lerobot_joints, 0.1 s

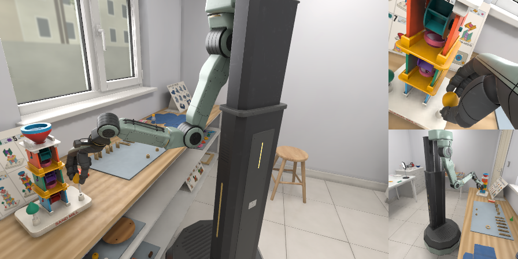R joints -87 16 96 -28 -85 66, 194 589 126, -8 21 -97, 93 36 0, 29, tips 20 31 149, 30 79 150, 8 79 149, -13 49 72. Torso joints 636. Base. Camera -619 632 595, 76 -55 -35, -57 -82 4
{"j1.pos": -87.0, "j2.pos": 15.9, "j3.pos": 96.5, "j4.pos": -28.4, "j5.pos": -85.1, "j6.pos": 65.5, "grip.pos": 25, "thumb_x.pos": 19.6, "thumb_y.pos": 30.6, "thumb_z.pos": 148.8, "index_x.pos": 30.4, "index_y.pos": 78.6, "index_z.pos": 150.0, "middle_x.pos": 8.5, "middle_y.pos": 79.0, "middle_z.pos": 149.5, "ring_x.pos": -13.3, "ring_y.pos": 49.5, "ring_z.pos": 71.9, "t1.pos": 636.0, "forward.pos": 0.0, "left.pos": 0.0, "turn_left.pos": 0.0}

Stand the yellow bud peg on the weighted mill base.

{"j1.pos": -86.9, "j2.pos": 15.8, "j3.pos": 96.5, "j4.pos": -28.2, "j5.pos": -84.7, "j6.pos": 65.7, "grip.pos": 13, "thumb_x.pos": 19.7, "thumb_y.pos": 36.3, "thumb_z.pos": 147.1, "index_x.pos": 30.0, "index_y.pos": 75.8, "index_z.pos": 149.3, "middle_x.pos": 8.2, "middle_y.pos": 77.4, "middle_z.pos": 148.8, "ring_x.pos": -13.3, "ring_y.pos": 49.5, "ring_z.pos": 71.8, "t1.pos": 636.0, "forward.pos": 0.3, "left.pos": -0.1, "turn_left.pos": 0.0}
